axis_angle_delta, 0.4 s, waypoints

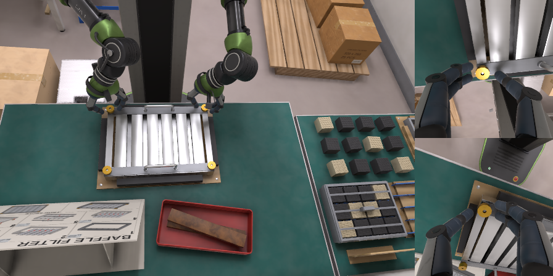R 267 -151 59, -1 0 -100, -41 91 1, 38, tips 0 -28 146, 12 27 147, -12 27 147. L 261 157 59, 0 1 -100, -20 -98 -1, 38, tips 0 28 145, 12 -27 147, -12 -27 146. Base. Camera 787 3 877, -44 16 -88, 9 99 14

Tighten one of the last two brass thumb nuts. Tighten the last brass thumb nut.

right position: 0.0 0.0 -0.3; rotation: 0.00 -0.01 1.00 55.6; gripper: 2.2; thumb: 0.0 0.8 0.0; index: 0.0 -0.8 0.0; middle: 0.0 -1.0 0.0
left position: 0.1 0.0 -0.3; rotation: 0.00 -0.01 1.00 55.6; gripper: 2.3; thumb: 0.0 -0.8 0.0; index: 0.0 1.0 0.0; middle: 0.0 0.7 0.0
base: 0.0 0.0 0.0
